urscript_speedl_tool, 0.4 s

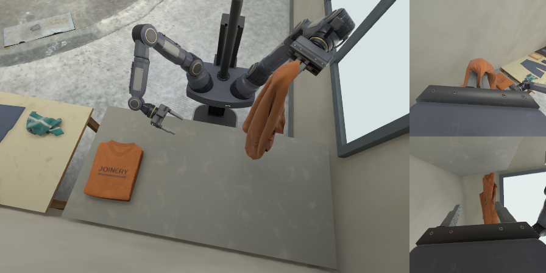R -106 915 438, 88 30 -37, 39 0 92, 80. L 253 452 370, -69 25 -68, -70 0 71, 4. Base. Camera 2069, 4 92 38, 100 -4 0

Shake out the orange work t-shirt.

speedl(in_tool([0.001, -0.001, -0.001, 0.00, 0.00, 0.00]), a=5) # right
rq_move(69) # right
speedl(in_tool([0.085, 0.047, 0.021, 0.00, 0.00, 0.00]), a=5) # left
rq_move(255) # left
set_base([0.000, 0.000, 0.000])
